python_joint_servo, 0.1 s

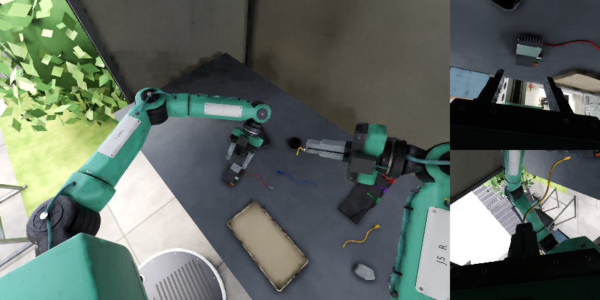R joints 91 12 -58 58 -41 89 -130, 632 58 1194, -47 81 -35, -14 -46 -88, 3. L joints 90 41 -99 74 129 -106 56, 575 263 875, -64 -26 -72, 37 -93 1, 64. Torso joints 527. Base. Camera 348 -51 1573, 26 46 -85, 84 -54 -3
right.servo_j([1.587, 0.213, -1.008, 1.019, -0.720, 1.561, -2.270])
right.gripper.move(0.003)
left.servo_j([1.575, 0.719, -1.735, 1.291, 2.252, -1.856, 0.981])
left.gripper.move(0.064)
torso.move(0.527)
base.move(0.000, 0.000, 0.000)

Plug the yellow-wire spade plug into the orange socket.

right.servo_j([1.588, 0.216, -1.009, 1.013, -0.709, 1.564, -2.271])
right.gripper.move(0.000)
left.servo_j([1.544, 0.700, -1.750, 1.269, 2.222, -1.838, 0.950])
torso.move(0.529)
